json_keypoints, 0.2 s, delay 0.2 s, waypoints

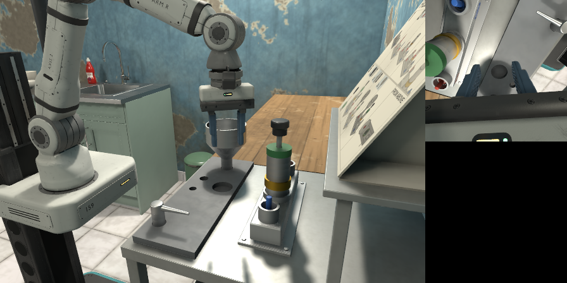R 567 23 197, 0 0 -100, -88 -48 0, 48. Camera 774 -539 417, -37 86 -35, 92 38 -4
{"arm": {"points": [566.4, 23.0, 317.4, 596.4, 39.4, 197.5, 537.0, 6.6, 197.3]}}

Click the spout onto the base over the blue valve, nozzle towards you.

{"arm": {"points": [519.8, -14.5, 289.2, 552.7, -22.5, 169.2, 486.8, -6.0, 169.2]}}
